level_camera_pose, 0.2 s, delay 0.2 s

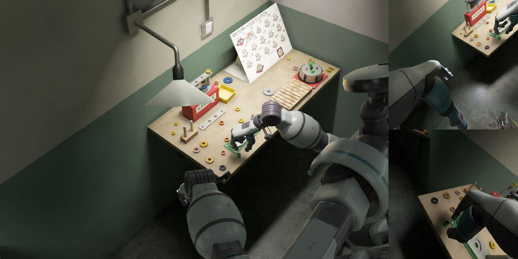R 134 1370 1149, 1 100 1, -97 1 23, 13, tips 21 34 153, 23 82 155, 9 54 93. L -58 1194 724, 15 97 -20, 58 -25 -78, 119, tips 22 14 152, 30 -130 154, 6 -130 154. Base. Camera 1428, -5 73 68, 100 6 0
R534843537501600501403501523013t500500500i500500500m500500500 L485799431515597480558475422119t500500500i500500500m500500500 B500500500

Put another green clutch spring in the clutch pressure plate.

R530843536500600500403500523013 L486798431515597480558475422119
